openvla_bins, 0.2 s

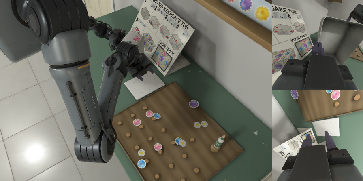R 44 -76 959, 37 32 87, -81 57 13, 48. L -20 -255 1131, 85 41 -33, -53 72 -45, 2. Base. Camera 923, -1 -59 -81

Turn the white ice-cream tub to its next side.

140 159 130 129 148 184 130 128 133 134 102 117 137 1 128 128 128
